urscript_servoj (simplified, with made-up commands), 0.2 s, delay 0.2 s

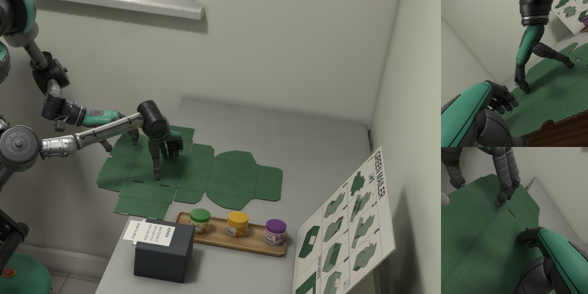R joints 58 18 -45 74 69 -73 -59, 582 -12 11, 19 1 -98, 0 100 1, 96, tips 15 -18 120, 21 112 121, 4 113 122, -13 113 118, -28 110 98. L joints 28 29 -66 124 -41 -88 76, 459 53 20, 57 10 -81, -80 -16 -58, 51, tips 15 -13 125, 21 -79 125, 4 -80 125, -12 -80 122, -27 -82 109. Torso joints 222. Base. Camera 841 -1755 975, -6 89 -45, 99 12 11
right: servoj([1.0201, 0.3065, -0.7797, 1.2996, 1.2049, -1.2760, -1.0310])
right: rq_move(0)
right: set_thumb([0.015, -0.018, 0.120])
right: set_index([0.021, 0.112, 0.121])
right: set_middle([0.004, 0.113, 0.122])
right: set_ring([-0.013, 0.113, 0.118])
right: set_little([-0.028, 0.110, 0.098])
left: servoj([0.4928, 0.5078, -1.1518, 2.1602, -0.7189, -1.5404, 1.3331])
left: rq_move(119)
left: set_thumb([0.015, -0.013, 0.125])
left: set_index([0.021, -0.079, 0.125])
left: set_middle([0.004, -0.080, 0.125])
left: set_ring([-0.012, -0.080, 0.122])
left: set_little([-0.027, -0.082, 0.109])
set_torso([0.222])
set_base([0.000, 0.000, 0.0000])

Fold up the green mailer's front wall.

right: servoj([1.0202, 0.3011, -0.7864, 1.2846, 1.1999, -1.2749, -1.0342])
right: set_thumb([0.017, -0.016, 0.120])
right: set_index([0.021, 0.111, 0.121])
right: set_little([-0.028, 0.110, 0.099])
left: servoj([0.5852, 0.4706, -1.0722, 2.2006, -0.6023, -1.5842, 1.2128])
left: rq_move(150)
left: set_thumb([0.015, -0.016, 0.124])
left: set_index([0.021, -0.078, 0.125])
left: set_ring([-0.012, -0.081, 0.122])
set_torso([0.221])
